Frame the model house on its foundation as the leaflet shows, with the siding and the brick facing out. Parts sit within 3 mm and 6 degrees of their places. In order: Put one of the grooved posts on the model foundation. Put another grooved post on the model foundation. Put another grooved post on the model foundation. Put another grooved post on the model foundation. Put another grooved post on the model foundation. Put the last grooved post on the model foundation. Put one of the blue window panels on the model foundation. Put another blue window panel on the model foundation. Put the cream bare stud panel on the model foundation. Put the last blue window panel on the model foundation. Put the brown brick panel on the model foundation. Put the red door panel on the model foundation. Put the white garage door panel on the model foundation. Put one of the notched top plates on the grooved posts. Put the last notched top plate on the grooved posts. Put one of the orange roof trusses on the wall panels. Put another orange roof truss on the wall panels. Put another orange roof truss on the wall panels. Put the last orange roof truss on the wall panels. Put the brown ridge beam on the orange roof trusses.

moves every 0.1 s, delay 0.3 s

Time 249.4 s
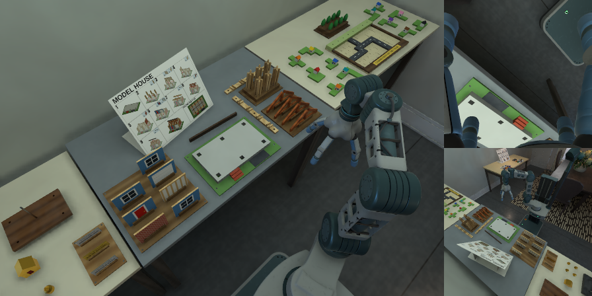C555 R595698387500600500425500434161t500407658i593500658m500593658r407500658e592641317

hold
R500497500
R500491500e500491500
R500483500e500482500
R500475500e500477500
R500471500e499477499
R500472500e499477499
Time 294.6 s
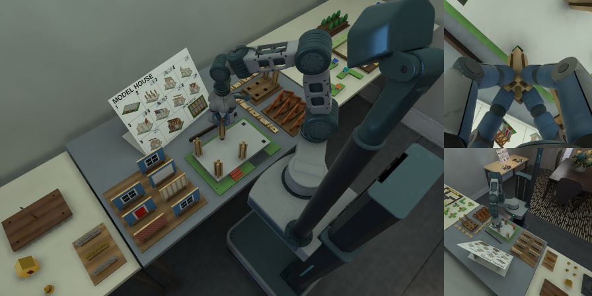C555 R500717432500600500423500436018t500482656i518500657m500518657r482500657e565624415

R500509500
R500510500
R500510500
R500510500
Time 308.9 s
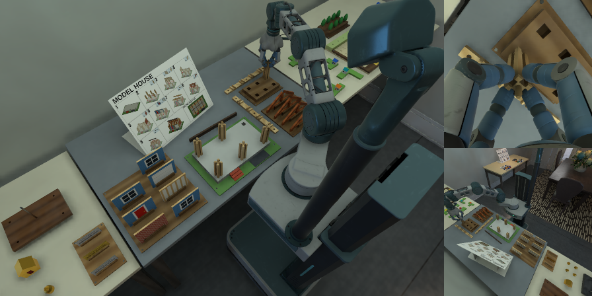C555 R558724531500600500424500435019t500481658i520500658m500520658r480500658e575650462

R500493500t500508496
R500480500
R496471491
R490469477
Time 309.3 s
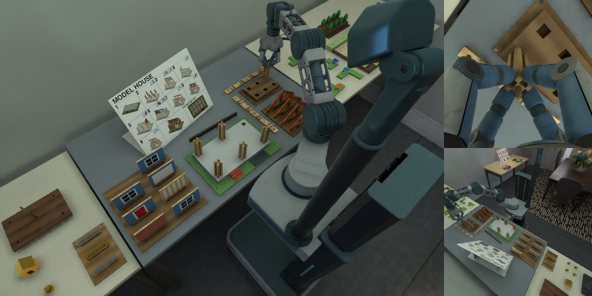C555 R558724531500600500424500435018t500482656i518500657m500518657r482500657e575650462

R485476462e504472469
R481488453e506473463
R479498448e505474462
R477501446e505478463
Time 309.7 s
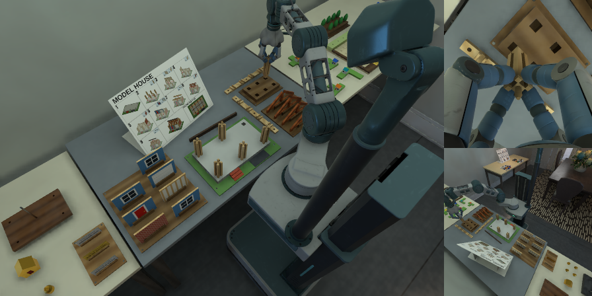C555 R556715527500600500424500435018t500482656i518500657m500518657r482500657e575645458

R477501445
R478501445
R477501446
R477501446
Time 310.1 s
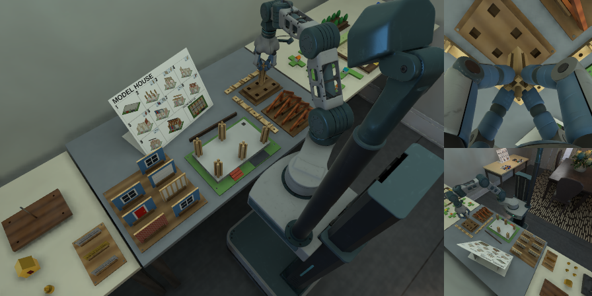C555 R547712507500600501424500435018t500482656i518500657m500518657r482500657e578634442

R477501446
R477502446
R477502447
R477503447
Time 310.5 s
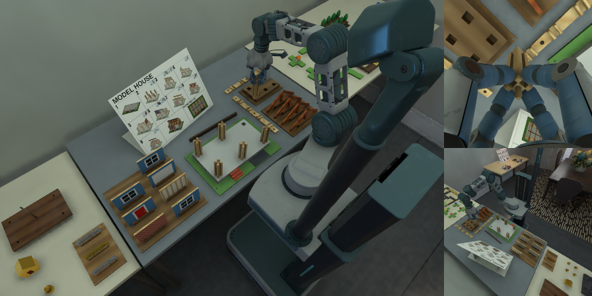C555 R538712484500600501424500435018t500482656i518500657m500518657r482500657e579627428

R481506455
R488512470
R493512485
R497507495
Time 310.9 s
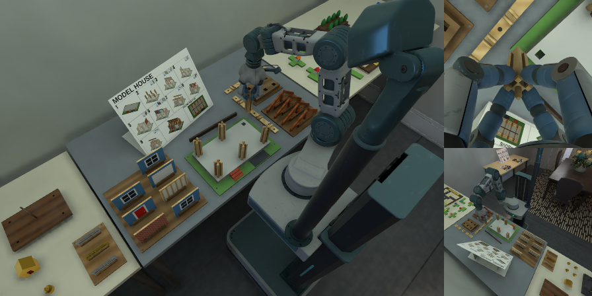C555 R529713462500600501424500435018t500482656i518500657m500518657r482500657e581623417

hold
hold
hold
hold
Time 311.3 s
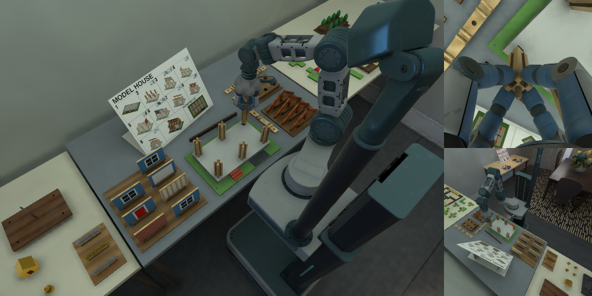C555 R525717453500600500424500435018t500482656i518500657m500518657r482500657e580622416

R500502500500500501500
R500504500499500501500
R500507500499500501500
R499509501
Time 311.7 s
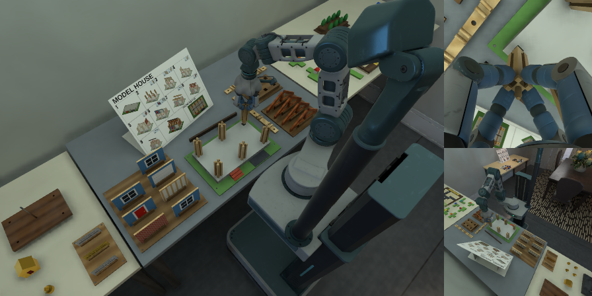C555 R525717453500600500424500435018t500482656i518500657m500518657r482500657e580622416

R500510500
R500510500
R500509500
R500508500
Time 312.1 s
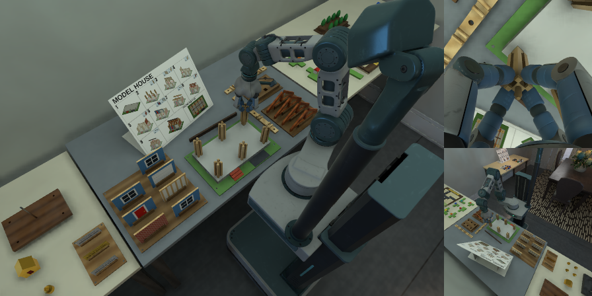C555 R525720453498600499424498435018t500482656i518500657m500518657r482500657e579623417

R500505500
hold
hold
Rt500506498i489500495m500489495r511500495
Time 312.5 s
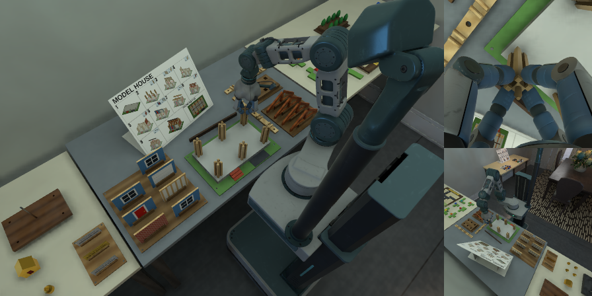C555 R525724453499600499424498435018t500482656i518500657m500518657r482500657e578623418

R500499500t500502499i496500498m500496498r504500498
Rt500499500i501500500m500501500r499500500
Rt500497500i503500500m500503500r497500500
Rt500495500i505500500m500504500r496500500
hold
Rt500498500m500503500r496500500
R500497500t500499500i502500500m500503500
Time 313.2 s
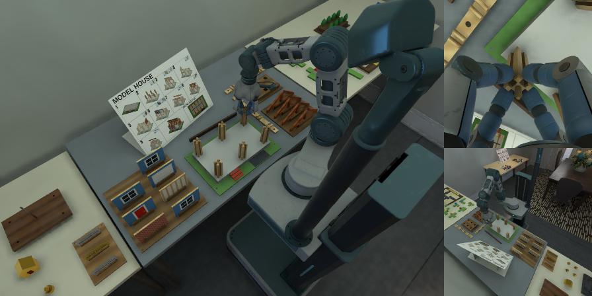C555 R525724453498600499424498435023t500479657i521500657m500521657r479500657e578623418

R500486500t500499500
R499474498500499500500i501500500
R494466490500493500500t500499501r499500500
R488466480500487500500
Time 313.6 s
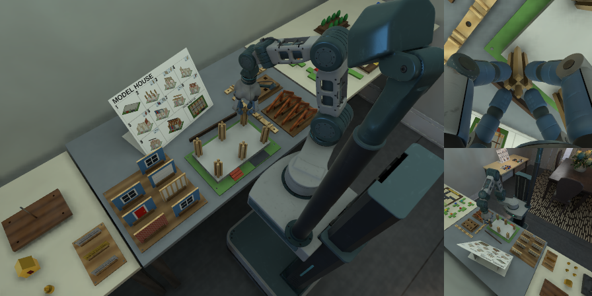C555 R525723453499600499424498435029t500476657i524500657m500524657r476500657e578623417

R481478468501479500500
R476492460501473500500
R474501456500470499500
R474502456500470499500
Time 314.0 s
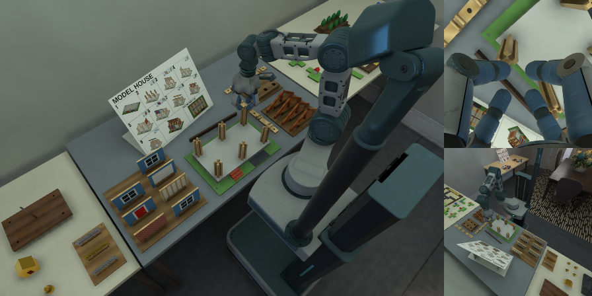C555 R522710448498600499433498426032t500475658i525500657m500525657r475500657e582621414

R474502456500470500500
R474502456500470500500
R474502456500470500500e481504496
R474502456500470500500
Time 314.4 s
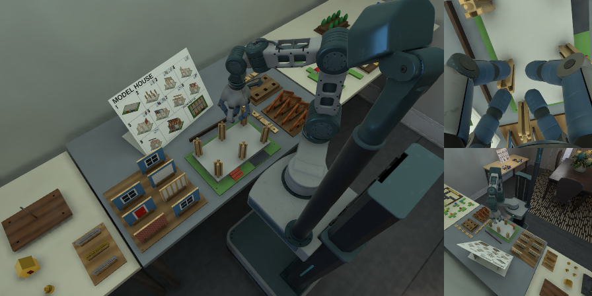C555 R511709429499600500469500405032t500475658i525500657m500525657r475500657e578621411

R475502456499470500500
R474502456499470501500
R474503456500471500500
R474502456500470501500
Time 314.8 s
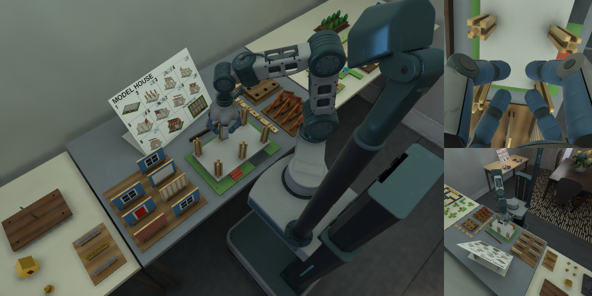C555 R501710411500600500513500401032t500475658i525500657m500525657r475500657e571622410

R474504456500470500500
R474506457500470500500
R474508456500471500500
R474509456500471501500
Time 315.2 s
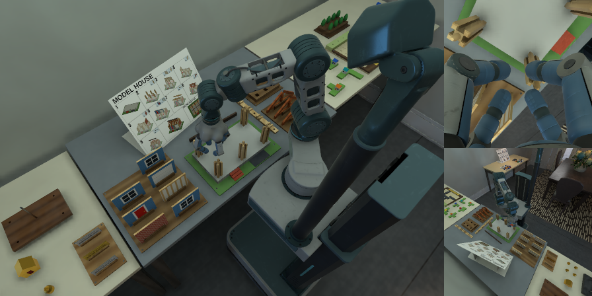C555 R490711392499600500554500416032t500475658i525500657m500525657r475500657e559623407

R475511456499470501500e468513480
R475513456499470500500
R475515457500471500500
R475517460500473501500
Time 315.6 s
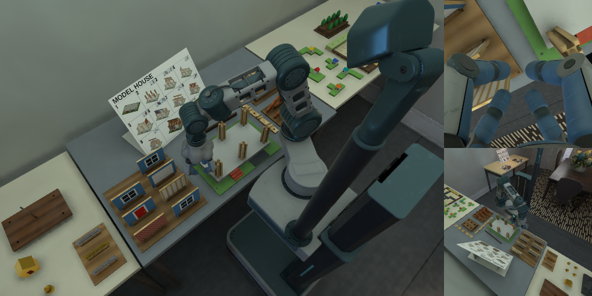C555 R480714376500600500581500442032t500475658i525500657m500525657r475500657e544626401

R482521470500480501500
R490524482499488501500
R495523492499495501500
R499518498
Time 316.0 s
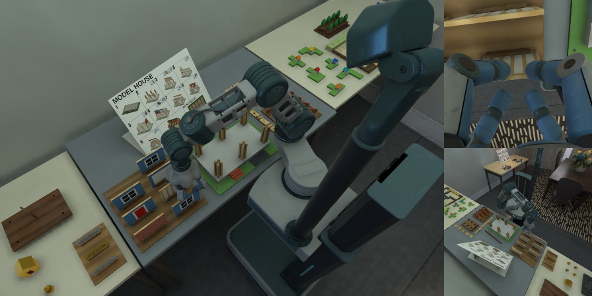C555 R469721356500600500599500484032t500475658i525500657m500525657r474500657e530632391

R501510501
R501503501500500500500
hold
hold
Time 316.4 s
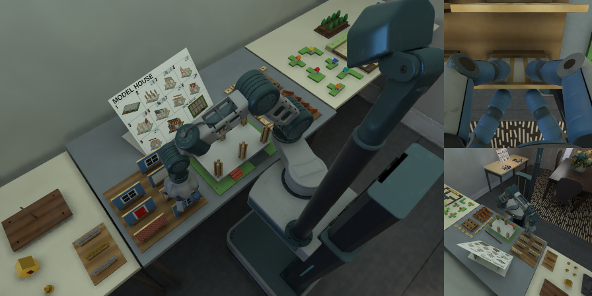C555 R467730353500600500600500492032t500475658i525500657m500525657r474500657e524635387

Rt500502500i499500500m500499500r501500500
R500501501t500506500i495500500m500495500r505500500
R499503501
Rt500506500i495500500m500495500r505500500
Rt500506500i495500500m500495500r505500500
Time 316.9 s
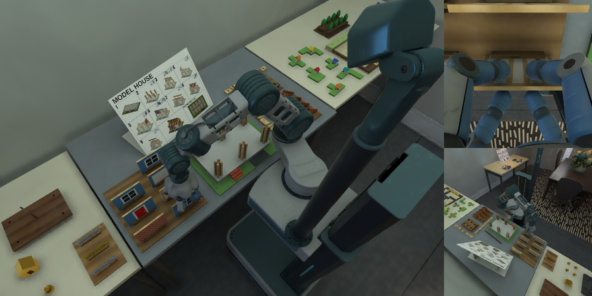C555 R467730353500600500600500492031t500475658i525500657m500525657r475500657e524636387

Rt500506500i495500500m500495500r505500500
Rt500506500i495500500m500495500r505500500
Rt500502500i495500500m500495500r505500500
Rt500500499i495500500m500500499r500500499
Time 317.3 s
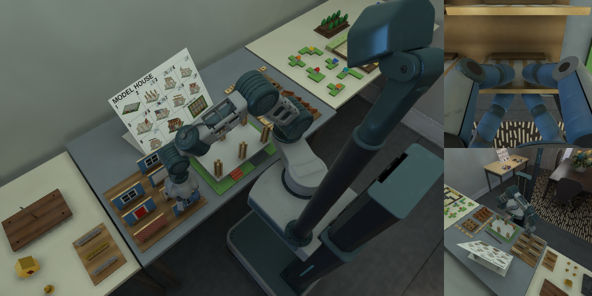C555 R467731353500600500600500492018t500483658i519500657m500520657r480500658e524636387

Rt500504498i498500499m500497499r503500499
Rt500509496i493500495m500491495r509500495
Rt500513494i487500492m500484492r517500492
Rt500514493i483500490m500480489r520500489
hold
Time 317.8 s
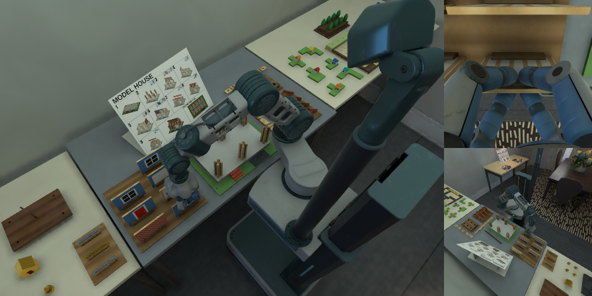C555 R467731353500600500600500492013t500485658i515500658m500517658r483500658e524636387

R500493500m500482490r518500490
R500480500
R501467504500505501500
R503458510500513500500
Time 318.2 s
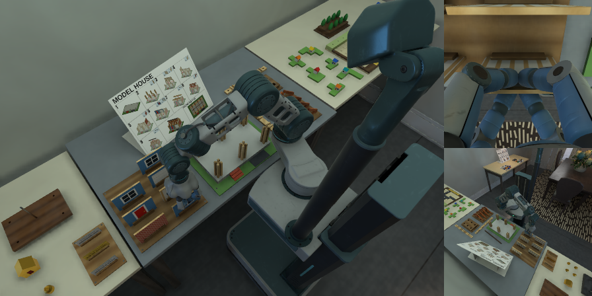C555 R467731353500600500600500492008t500488657i513500656m500515657r485500657e524636386

R506458517500521500500
R507465521500527500500
R507472523500530499500
R507476523500531499500
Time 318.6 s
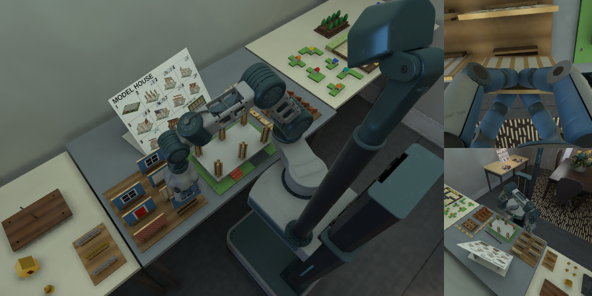C555 R468717356499600500598500480008t500488657i513500656m500515657r485500657e528632389

R507478523500531499500
R508480523500531499500
R507482523500530500500
R507485523500530500500
